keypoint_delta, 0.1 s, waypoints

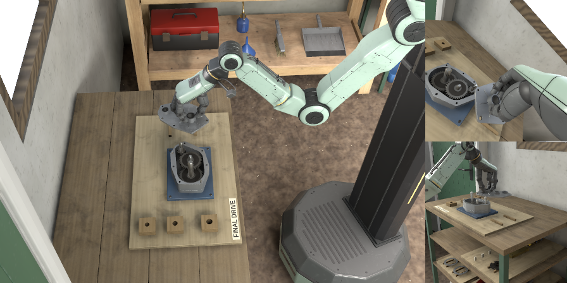R -67 1199 1114, -1 100 5, -99 0 -14, 23, tips 18 36 148, 31 77 150, 7 79 150, -14 51 67. Camera 1371, 0 77 64, 100 0 0

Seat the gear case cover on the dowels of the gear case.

R500499452487500494515500511t506527491i498483494m500488495r500500500
